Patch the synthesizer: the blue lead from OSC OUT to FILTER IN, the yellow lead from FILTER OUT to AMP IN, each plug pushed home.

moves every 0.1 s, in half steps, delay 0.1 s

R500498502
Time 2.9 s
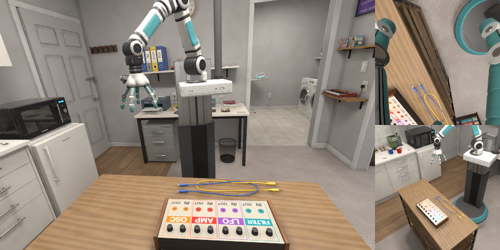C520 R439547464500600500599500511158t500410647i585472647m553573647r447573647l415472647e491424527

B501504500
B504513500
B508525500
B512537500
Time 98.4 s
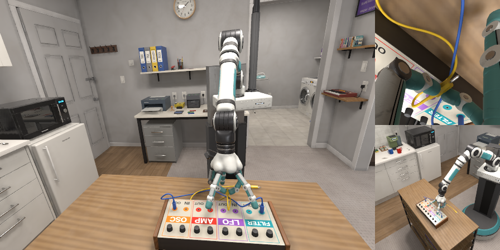C520 R525613376497597476594495467072t500493630i595469643m506512633r434590633l388464629e548485466

R500522500501502494500r497504497
R500520502501502494500
R500520502
R500520502
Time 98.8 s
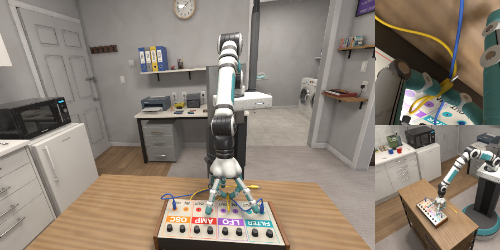C520 R526617376501597477594491466076t500493630i595469643m506512633r431595629l388464629e547489464

R501522504
R501526504
R500528502
R500528500
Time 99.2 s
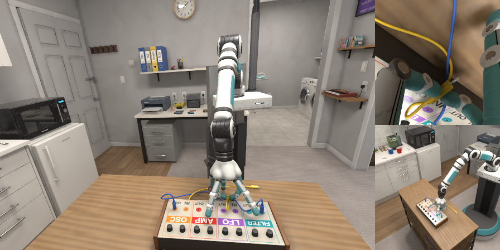C520 R526620376501597476593490466076t500493628i595469643m504513630r430596629l388464629e546491463

Rm498486494
hold
R500524498
R500522500
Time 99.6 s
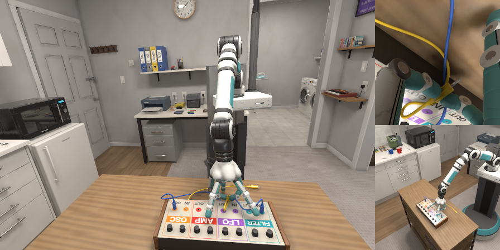C520 R526620376502597476593490466077t500493627i595469643m503514628r430596629l388464629e546491463

R500518502
R501512506
R501496506
R503478506
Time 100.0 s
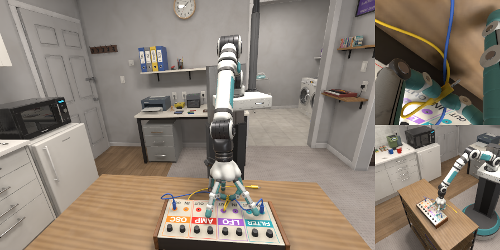C520 R526620376502597476593490466077t500493627i595469643m503514629r430596629l388464629e546491463

R506458499498496500500
R511444492494490501500
R523450477488480500500m496486491
R535466457480468499500m496486492
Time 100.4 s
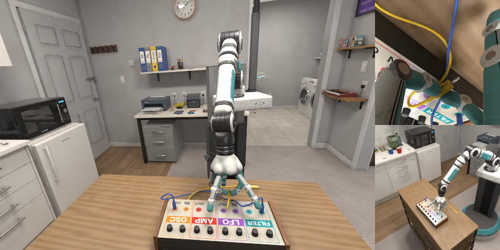C520 R528611374503596473595489471076t500493629i595469643m505514632r431595629l388464629e548485466

R537478449478464499500
R536484451478464501500m496487493
R533486457478468499500
R527486462480474499500
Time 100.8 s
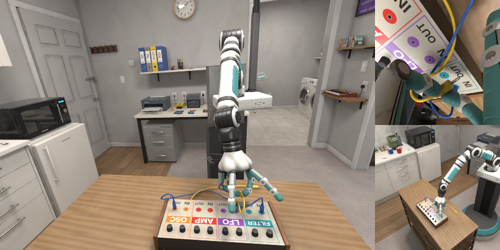C520 R536607363512591460599487500076t500493629i595469643m505514634r431595629l388464629e549486465

R524490469486482500500
R521492475492486499500
R512494486
R504496497498498498500
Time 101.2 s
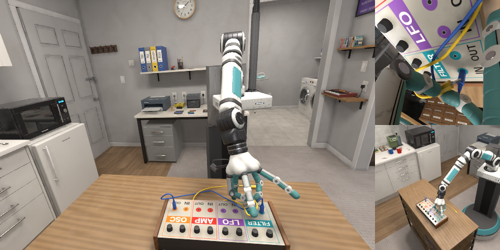C520 R541605356518587454598487514077t500494629i595469643m505514634r431595629l388464629e550488464

hold
R498498502498500500500
hold
hold
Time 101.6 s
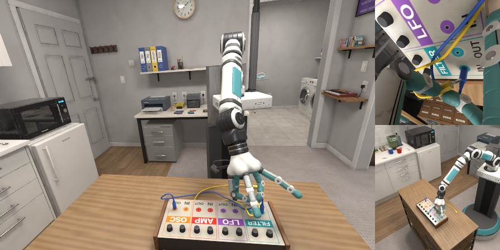C520 R542605356519587453598486514077t500494629i595469643m505514634r431595629l388464629e550488464

hold
hold
hold
R488476516502504502500m497487492
R476456533506510503500i505499497m497487493
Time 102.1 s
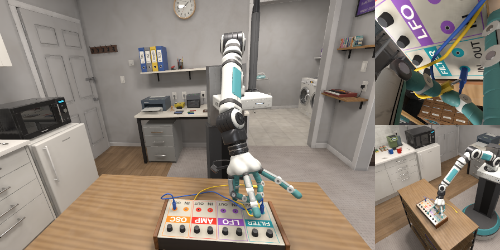C520 R541604356518587454598487514077t500494629i595469643m505514635r431595629l388464629e550488464

R463454551515520504500m498487494
R452470563523528505500i505499497m498487494
R452502563525532509500i505498496m498487494
R459534556525532509500i505498496
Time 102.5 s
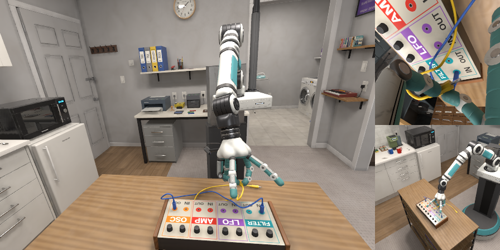C520 R532596368508592462599490496077t500494629i600468640m505515636r431595629l388464629e549479470

R471552538521526507500
R483558522515520506500
R492554515508512503500
R495542511504504501500
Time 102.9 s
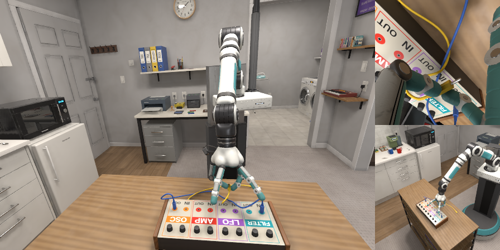C520 R526608375498597475597496477077t500494629i601467639m505515637r431595629l388464629e549482468

R495520507
R499506504
hold
hold
hold
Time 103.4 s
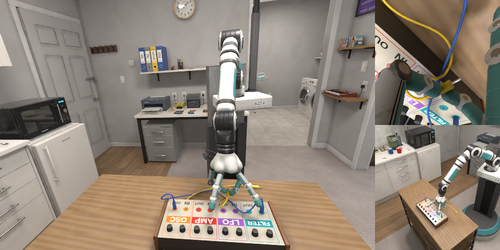C520 R525613376497597476597497476077t500494629i601467639m505515637r430595629l388464629e548485466

hold
hold
R498508502502500498500i505498496m498487493
R498516502501500496500m498487494
R498522502501500494500m498487495
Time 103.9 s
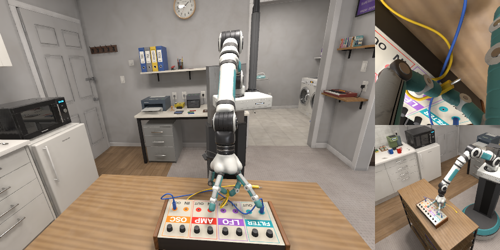C520 R525615376499597477597495476077t500494629i602466638m505515637r430595629l388464629e547487465

R500522502503500494500i505499496
R498520502i505499496
R498522502t500506494
R500524502
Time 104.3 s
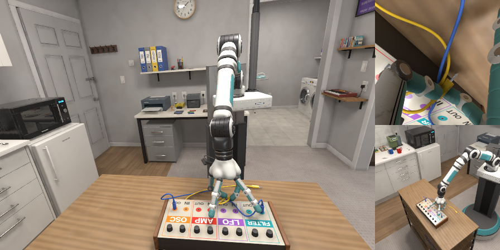C520 R525620376502598478597493476076t500498624i605466636m507516640r430596628l388464629e546491463

R500520500
R500514500
R500510502i505498496m494491493
R500506500t500498504m496493496
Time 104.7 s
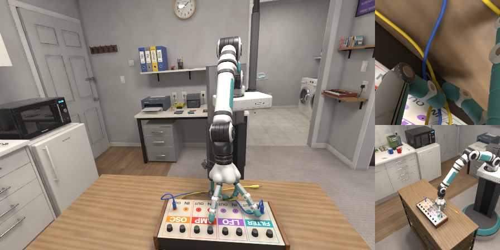C520 R525623376502598478597493476073t500502618i607466635m509509638r430596628l388464629e546493462

Rt500499503i505498496m497491495
Ri504499496m497490495
Ri504499495
R502498502t500499504i505499495m497492496
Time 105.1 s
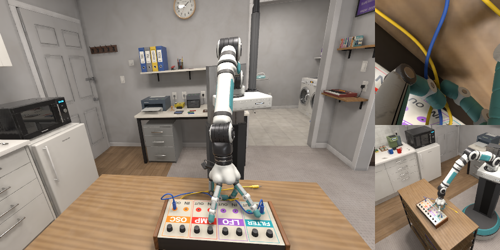C520 R525623376502598478597493476071t500502618i610464632m510502637r430596628l388464629e545493462

R503490506i505498495m497492496
R503476506
R503462504i504498495
R504448501498498500500i504499495
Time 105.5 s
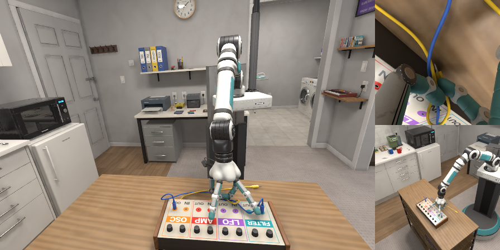C520 R525620377502598478597493476069t500501622i613463629m509497635r430595629l388464629e546491463

R507440493494492499500i504499495
R521448475486484498500
R535464459479476497500
R540476450477472497500
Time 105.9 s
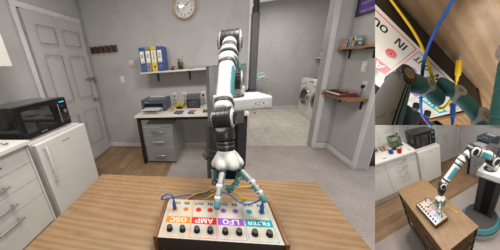C520 R529609372505596471598490485069t500501622i613463629m509497635r431595630l388464629e547485467

R537484449475470495500
R534488453477474495500
R527488460481480496500
R524488469488486498500
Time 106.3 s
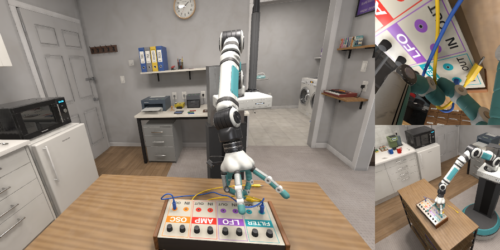C520 R537605361515589458599487507069t500501622i613463629m509497635r431595630l388464629e549486465

R521492475492490499500
R512494486494494499500
hold
hold
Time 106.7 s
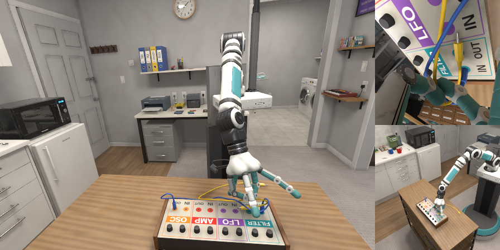C520 R541604356519587454598486514069t500501622i613463629m509497635r431595630l388464629e549488464

hold
hold
R500482502
R500462502
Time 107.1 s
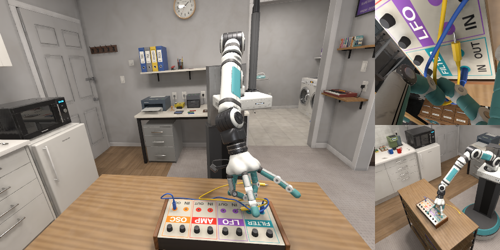C520 R541604356519587454598486514069t500501622i613463629m509497635r431595630l388464629e549488464

R500448502
R501444504
R500448502
R500458502
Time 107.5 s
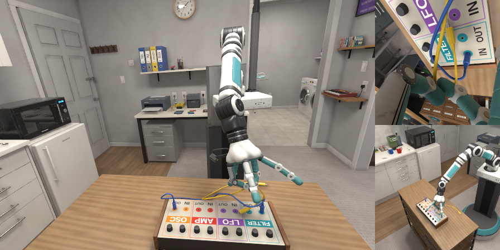C520 R541593356519586453598486514069t500501622i613463629m509497635r431595630l388464629e550482467

R500476502
hold
hold
hold
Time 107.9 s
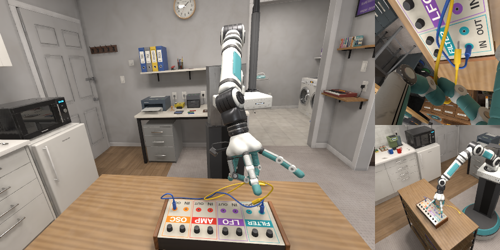C520 R541589356519587454598486514069t500501622i613463629m509497635r431595630l388464629e551480469

hold
hold
hold
R485504508
R471514512
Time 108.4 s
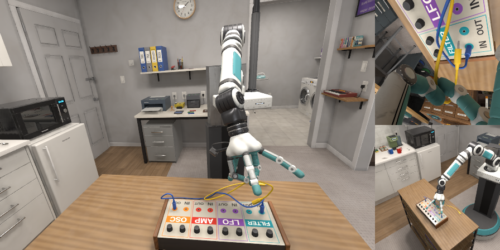C520 R541589356519587454598486514069t500501622i613463629m509497635r431595630l388464629e551480469

R468524514
R473530512
R479534509
R485536508
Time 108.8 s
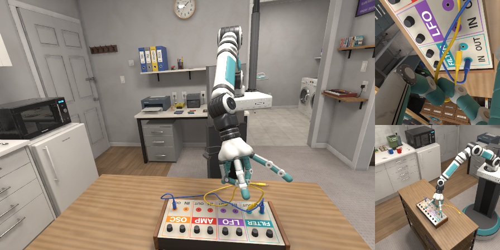C520 R534595358519587454598486514069t500501622i613463629m509497635r431595630l388464629e547483468

R491532507
R495524507
R497512504
R498502502
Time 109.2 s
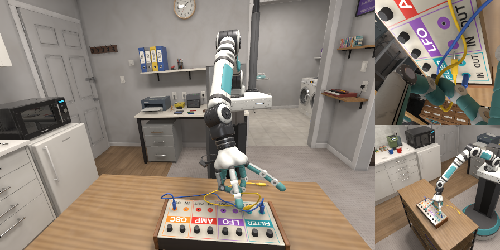C520 R532602359519587454598486514069t500501622i613463629m509497635r431595630l388464629e545486466

hold
hold
hold
hold
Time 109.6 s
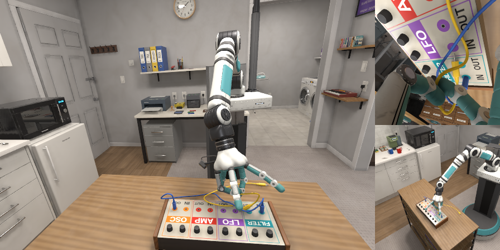C520 R532602359519587454598486514069t500501622i613463629m509497635r431595630l388464629e545486466

hold
R502498502
hold
hold
hold
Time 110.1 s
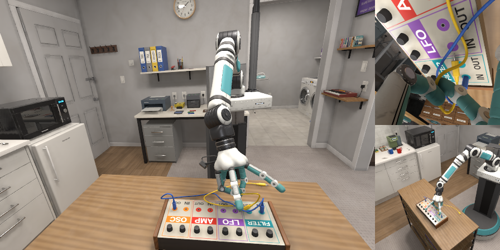C520 R533602359519587454598486514069t500501622i613463629m509497635r431595630l388464629e545486466

Rt500472511i499500500m506523498r518475517l499500500
Rm507524498r520472517
Rr519474513
Rr512484504
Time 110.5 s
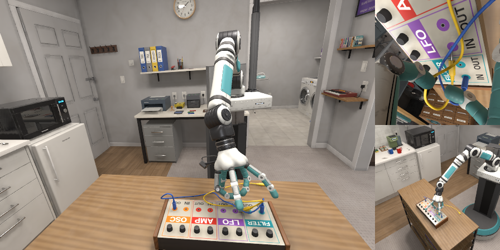C520 R532602359519587454598486514072t500477632i610464632m513515633r447573645l387463629e545486466

Rt500496500r508489501
Rt500496500r507490500
Rr507491500
Rt500502500r507491500
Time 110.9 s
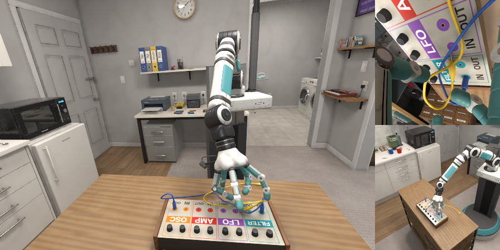C520 R532602359519587454598486514068t500471633i609465633m516521633r458558646l387464629e545486466

Rr507491500
Rr507491500
Rt500495504r507490500
Rt500489506r507490500
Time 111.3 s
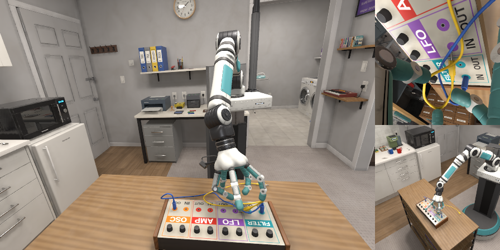C520 R532602359519587454598486514057t500472634i608465633m516521633r467546646l387464629e545486466

Rr507490500
Rt500494503r507490497
Rr507490493
Rr506491490
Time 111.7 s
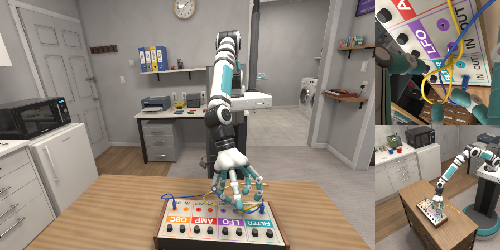C520 R532602359519587454598486514055t500463639i609465633m516521633r474535645l387464629e545486466

Rr506492489
Rr506492492
Rt500505497i504499496m498498498r501499500
Rt500515491i502500498m494493494r504494499l504501504
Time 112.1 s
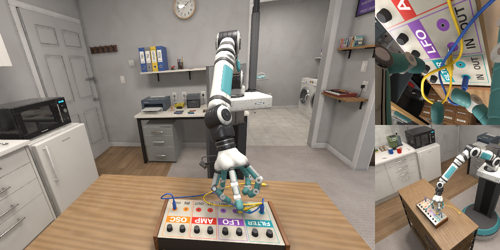C520 R532602359519587454598486514047t500462639i608465633m516521633r482525633l387464629e545486466

Rt500504495i504499496m500501500r502497499l500499500
Rt500502497r501499498l500500499
Rt500499500r501499499
Rt500502500
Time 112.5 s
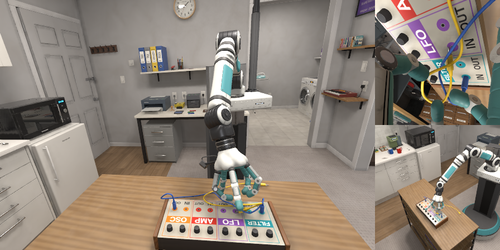C520 R532602359519587454598486514039t500470633i608465634m515521632r484522633l390464631e545486466

Rt500502500
Rt500504499m499498499r502498499
Rt500502500i504499496m501500500r501500500
Rr500501500
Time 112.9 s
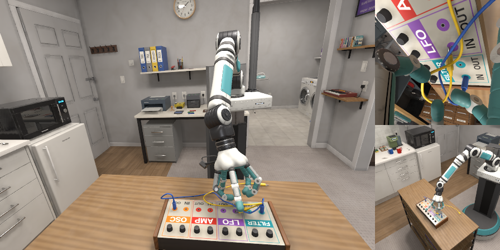C520 R532602359519587454598486514036t500474633i608465634m516521632r485521632l391465633e545486466

Rm501501500r499501500l496499496
Rm500501500r499500500
hold
R501488504t500504500i505498495m498498500r502497500
R501468504t500505500m497496500r503496500
R505450509502502500500t500505500
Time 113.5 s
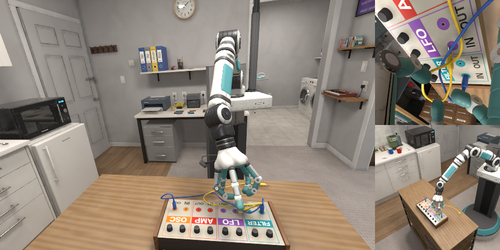C520 R533600360519587454598486514034t500476633i608465633m515521632r485520632l391465633e545486467

R515442520504506497500t500500499m499500500r501500500
R529452536509518491500t500504497i502499498m498497498r503497498l497499497
R542474555518536483500t500501500i504499497m499499500r501499500l496498496
R547496564525548478500t500502499i503499497m499498499r501498499
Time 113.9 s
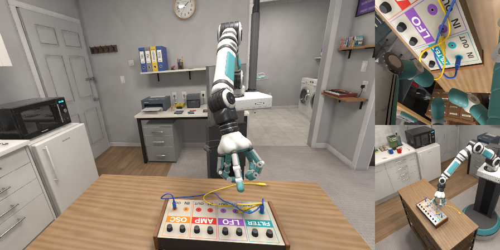C520 R537590365518588456598481502026t500480631i609465633m513518632r488517632l392465633e548477472

R546506560527552478500t500506496i500500499m496494496r504494496l499499499
R544510555528552480500t500500501i502499498m500500501r500500501l496499497
R539510553528554482500t500503499i499500501m498498499r502498499l498500498
R539510551526556484500t500496503i502499498m502502503r498502503l497499497
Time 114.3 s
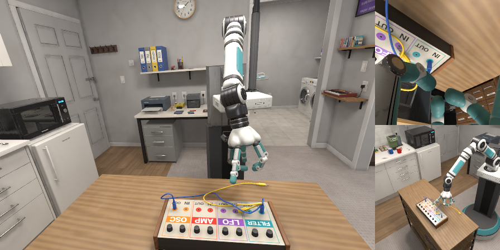C520 R547592379517593468587470460019t500482630i612464630m511515631r490515631l390464632e554470477

R537508550526558486500
R537508548525558489500t500497502
R537508548523558493500l499500499
R537512548524558495500
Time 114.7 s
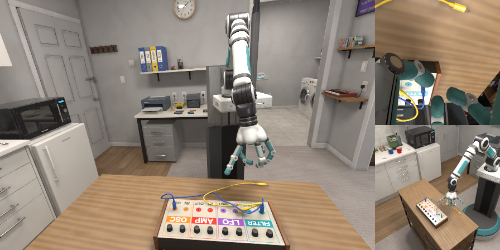C520 R556595391513597481552477418024t500480632i612463629m512516633r488516633l388463630e559466479

R537514548522558497500
R534524544520560497500
R530538540518562500500
R523554533517562504500
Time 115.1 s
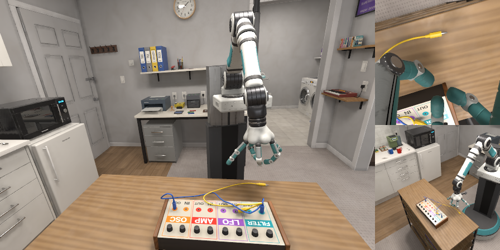C520 R563599400509599490515489402024t500480633i612463629m512516633r488516633l387464629e563466480

R517566522515560506500
R512572517513556504500
R508570513509548505500
R504562512505534505500
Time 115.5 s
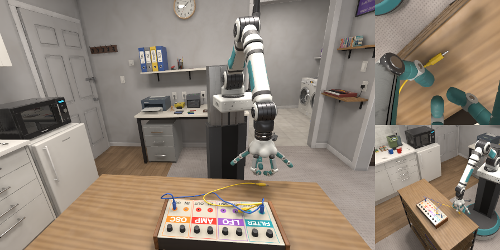C520 R567614405502600498472499404024t500480633i613463629m512516633r488516633l387464629e566472473

R503552510503516504500
R503534506500504500500
R501514504
hold
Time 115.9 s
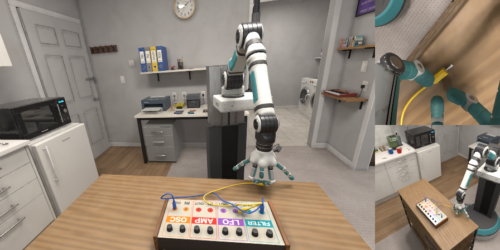C520 R567624406500600500461500408024t500480633i613463629m512516633r488516633l387464629e568480467

hold
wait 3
R498500500
hold
R496498503
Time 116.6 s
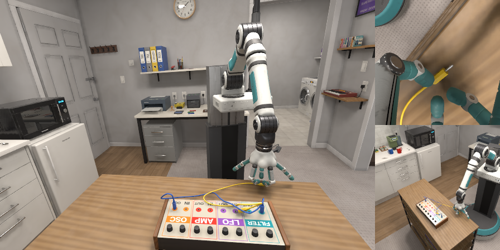C520 R567625406500600500462500408024t500480633i613463629m512516633r488516633l387464629e568480467

hold
hold
R498512502
R499526504
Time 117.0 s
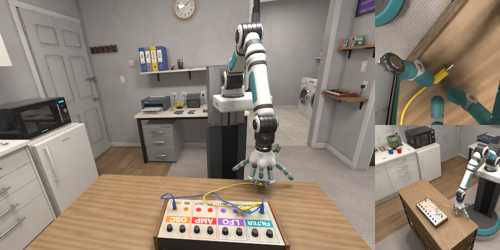C520 R567626406500600500462500408024t500480633i613463629m512516633r488516633l387464629e568480466

R499526504500498500500
R498518502
R498510502
hold
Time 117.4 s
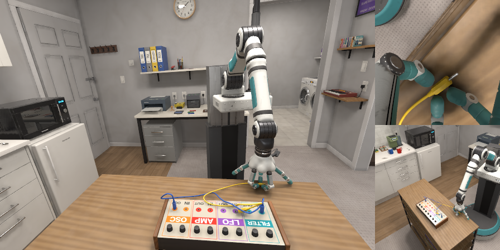C520 R567630407500600500462500407024t500480633i613463629m512516633r488516633l387464629e567483464

hold
Rt500502500m499499500r501498500
Rt500505500m497496500r503496500
Rt500505500
Rt500505500m497496500r503496500
Rt500505500m497496500r503496500
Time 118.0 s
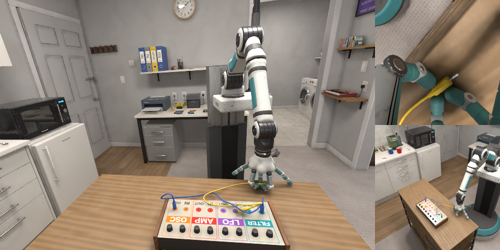C520 R567630407500600500462500407017t500484633i613463629m510513633r490513633l387464629e567483464

Rt500505500m497496500r503496500
Rt500501500m496496500r501499500
Rt500503497i500500501m498498497r502497497
Rt500509492i497501503m495493492r506492492l504501504
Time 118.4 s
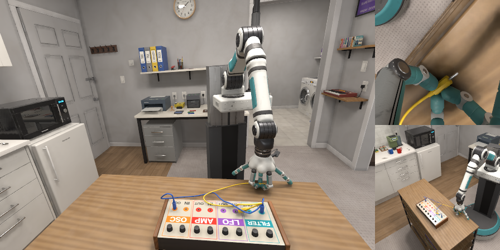C520 R567630406500600500462500407010t500487634i613463629m507510634r492511634l387464629e567483464

Rt500515487i494502505m493490488r509489488l506502505
Ri494502505m492489489r509488488l506502505
Ri494502505r508488489l506502505
Rt500514489i494502505l506502505
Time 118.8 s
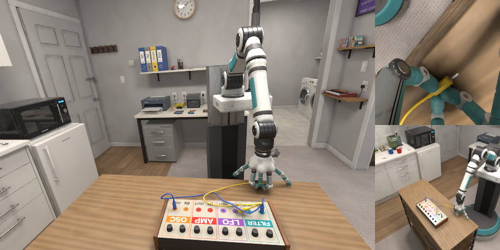C520 R567630407500600500462500407007t500489631i608465633m507509632r493510632l393465634e567484464

Ri494502505l506502505
Ri494502504l506502504
R498496502i494502504l506502504
R498490502i494502504
